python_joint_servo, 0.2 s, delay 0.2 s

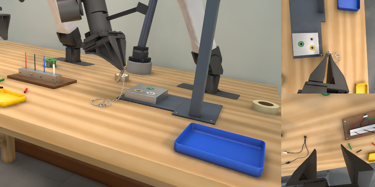R joints 2 28 70 85 91 -1, 398 -295 901, -6 -3 -100, -5 100 -2, 75. L joints 43 29 83 81 112 -52, 361 152 875, 10 42 -90, 99 -14 4, 7. Camera 890 495 993, -84 -45 -28, -49 86 9
right.servo_j([0.029, 0.496, 1.216, 1.490, 1.595, -0.017])
right.gripper.move(0.075)
left.servo_j([0.748, 0.501, 1.447, 1.422, 1.954, -0.914])
left.gripper.move(0.007)

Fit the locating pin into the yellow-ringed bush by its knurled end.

left.servo_j([0.947, 0.480, 1.699, 1.410, 2.240, -0.865])
left.gripper.move(0.002)
